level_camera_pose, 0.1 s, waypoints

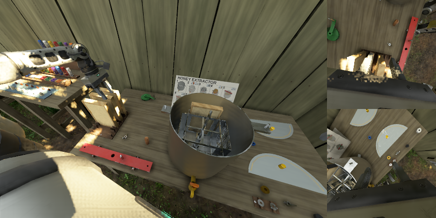R 471 267 126, 19 97 16, 64 0 -77, 62. L -295 361 458, 26 96 -7, -26 0 -97, 48. Base. Head 26 46. Camera 665, 0 72 69, 100 0 0
R618567282519597516564500423062 L426590365526596493474500403048 B500500500 E500500

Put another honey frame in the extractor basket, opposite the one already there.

R618567282519597517564500423062 L411592366527596492474500403048
